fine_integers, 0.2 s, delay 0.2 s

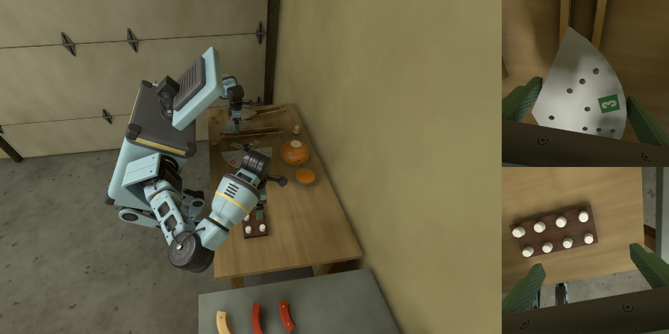R 420 -362 1025, 1 0 -100, 0 -100 0, 110. L 412 260 893, 1 0 -100, -10 -99 0, 107. Base. Camera 331 -851 1769, 9 66 -74, 99 -14 0
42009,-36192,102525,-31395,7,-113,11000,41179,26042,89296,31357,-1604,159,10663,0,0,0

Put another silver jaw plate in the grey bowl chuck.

41993,-36206,102525,-31391,7,-118,11000,41899,24241,93896,31039,4844,192,9907,1,9,0
